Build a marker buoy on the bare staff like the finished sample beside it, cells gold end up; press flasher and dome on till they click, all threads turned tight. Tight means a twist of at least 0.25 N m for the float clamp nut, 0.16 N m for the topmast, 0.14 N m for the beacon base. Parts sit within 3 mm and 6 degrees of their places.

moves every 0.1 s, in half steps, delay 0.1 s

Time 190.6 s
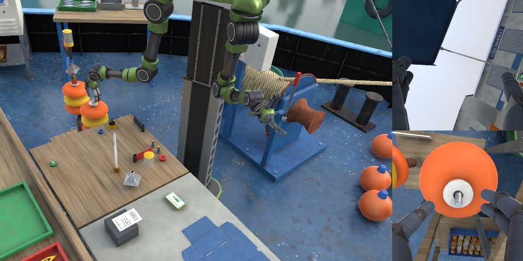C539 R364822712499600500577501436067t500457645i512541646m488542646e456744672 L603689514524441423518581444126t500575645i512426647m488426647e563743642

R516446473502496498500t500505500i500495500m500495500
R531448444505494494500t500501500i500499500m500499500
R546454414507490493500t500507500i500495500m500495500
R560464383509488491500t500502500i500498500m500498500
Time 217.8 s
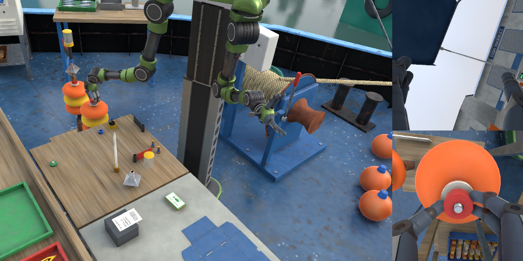C539 R364828712502600501577499436032t500474645i512525646m488524646e452744673 L603689514524442423518581444126t500575645i512426647m488426647e563743642

R502500496
R502500496
R500500498
R500498498
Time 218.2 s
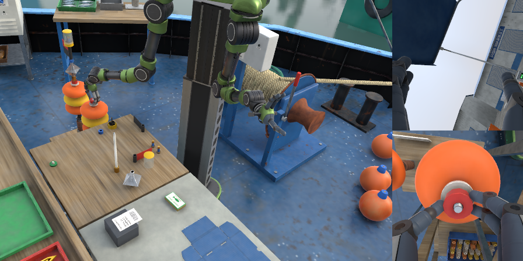C539 R364828712502600501577499436032t500474645i512524646m488523646e453744673 L603689514524441423518581444126t500575645i512426647m488426647e563743642

hold
R500500498
R500502500
R500504500
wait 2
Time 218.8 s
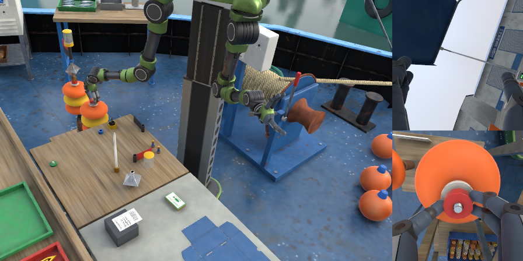C539 R363828711502600501577499436032t500474645i512524646m488523646e452744673 L603689514524441423518581444126t500575645i512426647m488426647e563743642

hold
R498502500
R498500502
hold
R498498504
R497498506
hold
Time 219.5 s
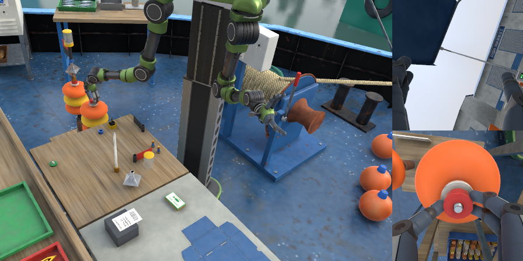C539 R363828712503600501577499436032t500474645i512525646m488523646e452744673 L603689514524442423518581444126t500575645i512426647m488426647e563743642

R499496506
R500498504
R502500504
R502502504
R502506502
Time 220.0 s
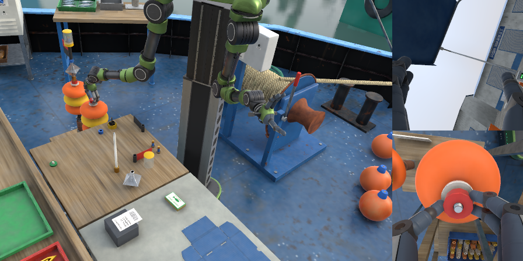C539 R363828712502600501577499436032t500474645i512525646m488524646e452744673 L603689514524441423518581444126t500575645i512426647m488426647e563743642

hold
hold
R504504504
R506502505
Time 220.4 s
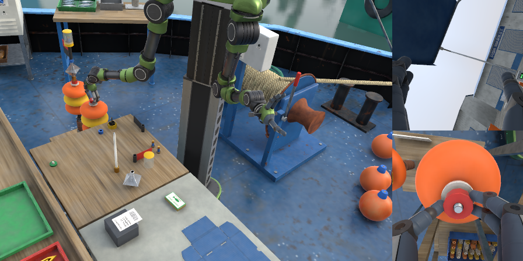C539 R363828712502600501577499436032t500475645i512525646m488524646e452743673 L604689514524442423518581444126t500575645i512426647m488426647e563743642

R508500501
R502502502
R500504502
hold
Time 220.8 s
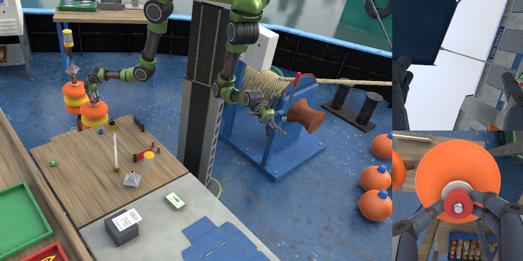C539 R363828712502600501577499436032t500474645i512525646m488524646e452744673 L603689514524442423518581444126t500575645i512426647m488426647e563743642

R500506500
hold
R502506500
R506504499
hold
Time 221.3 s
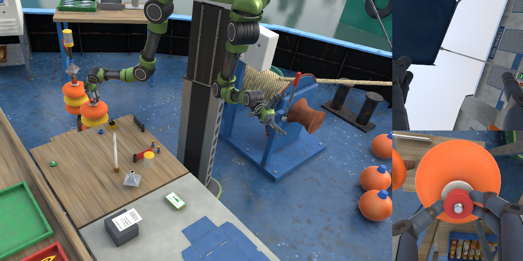C539 R363828712502600501577499436032t500475645i512525646m488524646e451743673 L604689514524442423518581444126t500575645i512426647m488426647e563743642

R506502499
R504500500
R506500501
hold
R504498500
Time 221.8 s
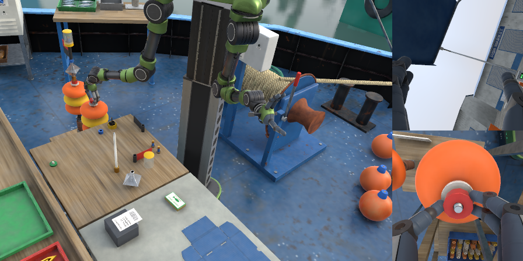C539 R363828712502600501577499436032t500474645i512525646m488524646e452744673 L603689514524442423518581444126t500575645i512426647m488426647e563743642

R502500502
R502502502
R502504502
hold
R502504500
hold
R500502500
R500500502
R502502502
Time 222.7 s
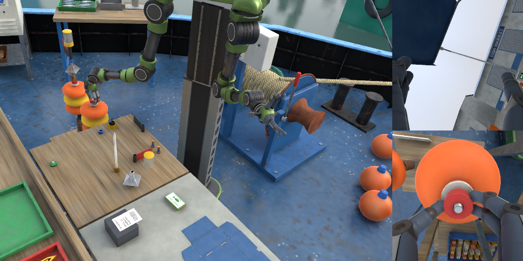C539 R364828712502600501577499436032t500474645i512525646m488524646e452744673 L603689514524442423518581444126t500575645i512426647m488426647e563743642

R502500502
R502498500
hold
R502496502
R500498504
R500500504
R500504502
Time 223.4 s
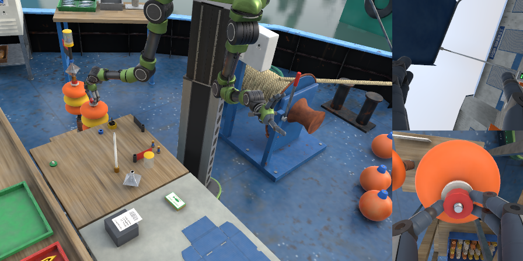C539 R363828712502600501577499436032t500474645i512525646m488524646e452744673 L603689514524441423518581444126t500575645i512426647m488426647e563743642

R502506500
R502508500
R504506500
hold
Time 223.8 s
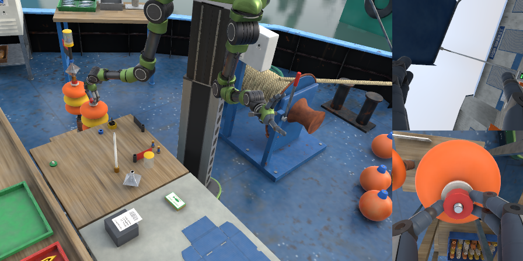C539 R363828712502600501577499436032t500475645i512525646m488524646e452744673 L604689514524442423518581444126t500575645i512426647m488426647e563743642

R504502500
hold
R504500502
R504498502
R504500502
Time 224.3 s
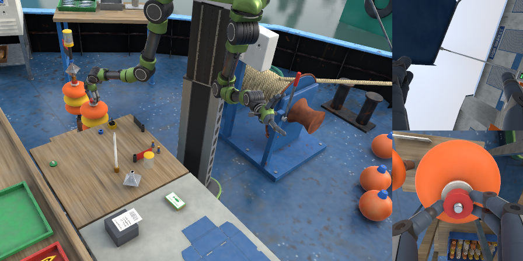C539 R363828712502600501577499436032t500474645i512525646m488524646e452744673 L603689514524442423518581444126t500575645i512426647m488426647e563743642

R504500500
R504498500
R502500500
R502502500
hold
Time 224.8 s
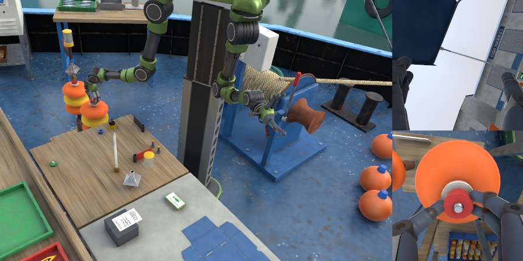C539 R364828712502600501577499436032t500474645i512525646m488524646e453744673 L603689514524441423518581444126t500575645i512426647m488426647e563743642

R502504500
R502504502
hold
R500504502
R502502500
hold
R504500500
R504498500
R502498500
hold
R500496500
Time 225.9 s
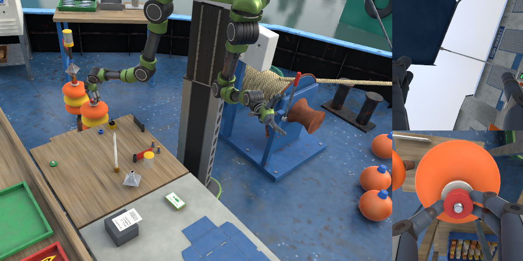C539 R364828712502600501577499436032t500474645i512525646m488524646e453744673 L603689514524441423518581444126t500575645i512426647m488426647e563743642

R500498500
R500502500
R500504500
R502506500
R502508500
hold
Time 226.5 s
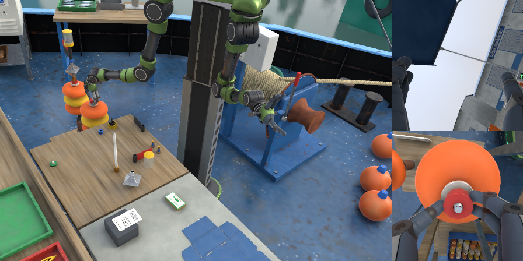C539 R363828712502600501577499436032t500475645i512525646m488524646e452744673 L603689514524441423518581444126t500575645i512426647m488426647e563743642

R502504502t500514496i500488497m500488496
R502502502
R502502500
hold
R502504498
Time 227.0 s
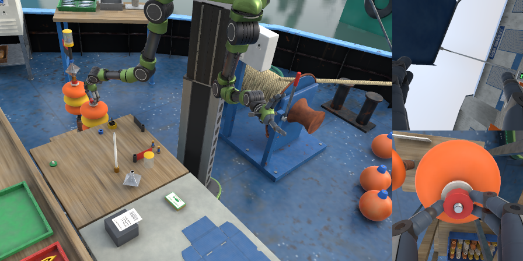C539 R363828712502600501577499436032t500475645i512525646m488524646e452744673 L603689514524442423518581444126t500575645i512426647m488426647e563743642

R502506500
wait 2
R502502502
R500502502
R500500504
hold
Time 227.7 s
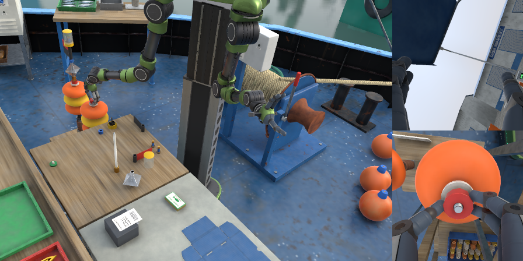C539 R363828712502600501577499436032t500475645i512525646m488524646e452744673 L603689514524442423518581444126t500575645i512426647m488426647e563743642

hold
hold
R502500502500538498500
R502500502500576498500
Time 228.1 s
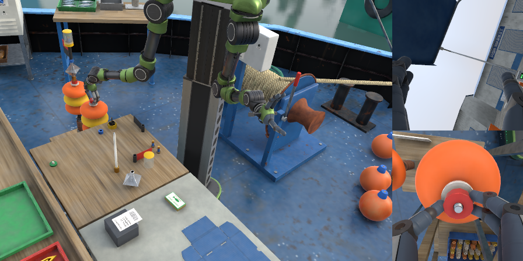C539 R363828712503600501575499434032t500475645i512525646m488524646e452744673 L603689514524442423518581444126t500575645i512426647m488426647e563743642

R502500502500612500500
R500502502502632500500
R500500504502640500500
R502500504502646500500
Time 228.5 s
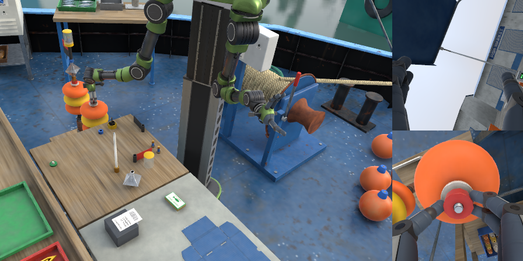C539 R363828712503600499522498403032t500475645i512525646m488524646e443741674 L603689514524441423518581444126t500575645i512426647m488426647e563743641

R502500504502646498500
R502500504502648498500
R502500502500648498500
R502500502500646498500t500513496i500489497m500489496
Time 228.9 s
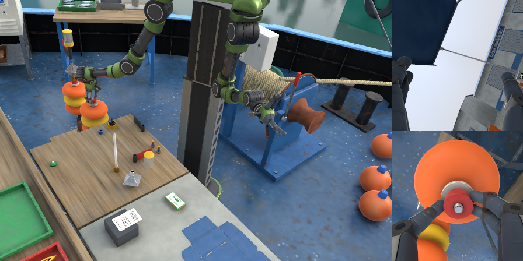C539 R363829712501600498456499410032t500475645i512525646m488524646e432737677 L603689514524441423518581444126t500575645i512426647m488426647e563743642

R504500502500616498500t500506499i500495499m500495499
R504500502500574496500t500499500i500501500m500501500
Rt500498500i500502500m500502500
Rt500497500i500503500m500503500
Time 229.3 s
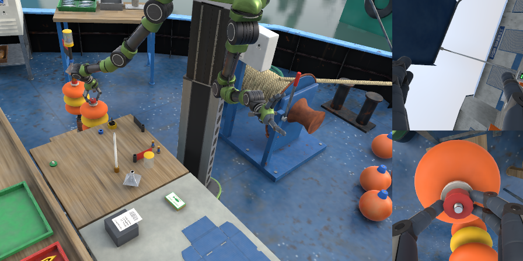C539 R363829713501600498414500450036t500473645i512526647m488525646e418728683 L603689514524441423518581444126t500575645i512426647m488426647e563743642

R502498498498506500500t500497500i500503500m500503500
R502498500m500503500
hold
Rt500499500i500501500m500502500
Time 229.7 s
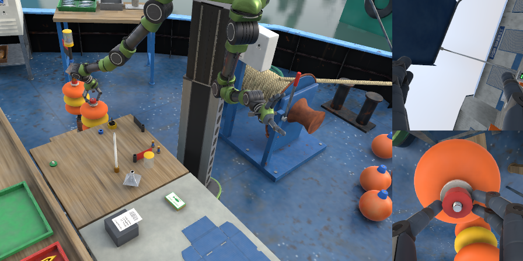C539 R363829712501600497412500452041t500470645i512529647m488528646e417728683 L603689514524441423518581444126t500575645i512426647m488426647e563743641

R502498500500466502500
R500498498500420502500t500499500
R502498498502378502500
R502496498502354502500
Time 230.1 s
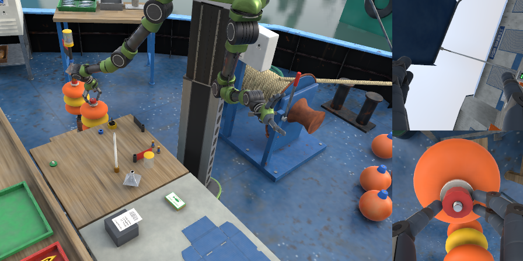C539 R363829712501600497424499434043t500469645i512530647m488529646e420730682 L603689514524441423518581444126t500575645i512426647m488426647e563743641

R504496498504346502500
R504496500504342502500
R504496500504340502500
R504496502502340502500t500501500i500498500m500499500
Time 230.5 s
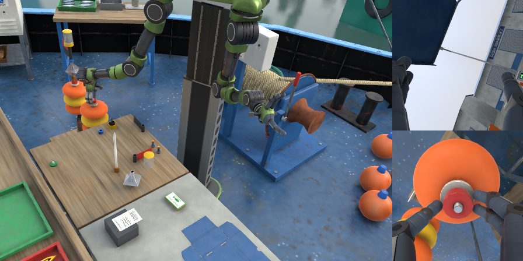C539 R363829712502600498495498400043t500469645i512530647m488529646e436739676 L603689514524442423518581444126t500575645i512426647m488426647e563743641

R504496502502350504500t500505500i500495500m500496500
R502496504501366506500
R500496504501382506500t500501500i500499500m500499500
R500496504501412506500t500505499i500497499m500497500
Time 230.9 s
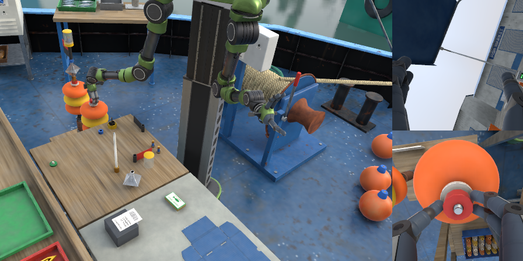C539 R364829712502600499567497425037t500472645i512526647m488527646e450743673 L603689514524441423518581444126t500575645i512426647m488426647e563743642

R500496504t500511497i500492498m500493498
R500498502502496502500t500516495i500487497m500488497
R502498502500544500500
R502498500500580500500t500515495i500486496m500487497
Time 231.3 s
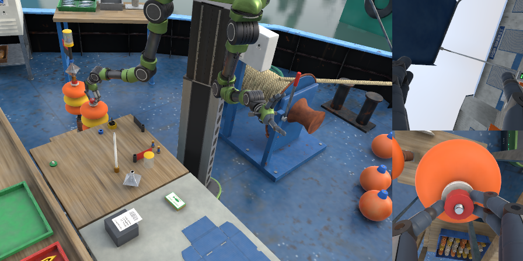C539 R363829712501600500583499445033t500475645i512525646m488525646e454744673 L603689514524441423518581444126t500575645i512426647m488426647e563743642

R502498502502608500500
R500498502502628500500t500514496m500488497
R500498502504644500500
R500498502504652500500
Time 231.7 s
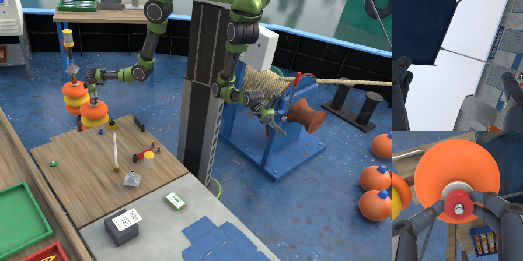C539 R364829712501600498533498406033t500475645i512525646m488525646e446742674 L603689514524441423518581444126t500575645i512426647m488426647e563743642

R500498502504658500500
R500498502504658500500
R500498502502660498500t500513496i500488497m500489497
R502496502502658498500t500512496i500489497m500490497
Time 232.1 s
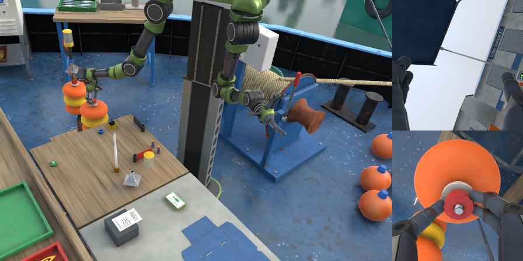C539 R364829712500600499463499407033t500475645i512525646m488525646e435738676 L603689514524441423518581444126t500575645i512426647m488426647e563743642

R502496502502626498500t500505499i500495499m500496499
R504496502500580496500t500499500i500501500m500501500
R502496502500540498500t500499500i500502500m500502500
Rt500498500i500503500m500503500
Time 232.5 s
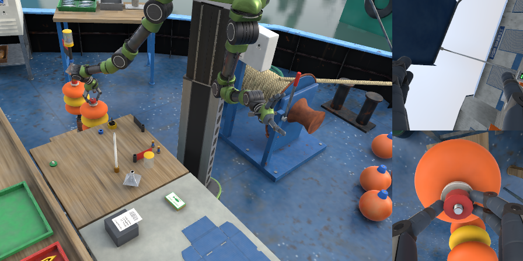C539 R364829712500600501415501447036t500473645i512526646m488526646e421731681 L603689514524441423518581444126t500575645i512426647m488426647e563743642

Rt500498500i500502500m500503500
R502498498i500502500m500502500
hold
R502500498498498500500t500499500m500501500
R502500500498466500500t500499500
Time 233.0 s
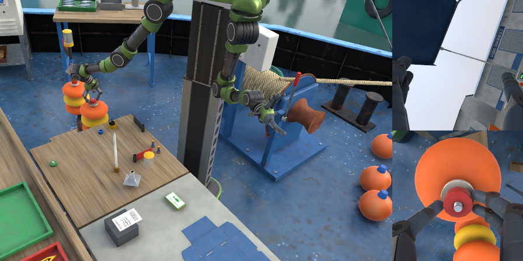C539 R364828712501600501413501451041t500471645i512529646m488529646e420729682 L603689514524441423518581444126t500575645i512426647m488426647e563743641

R500498500498422500500t500498500
R502498498500380500500
R502498498500356502500
R506498501502346500500
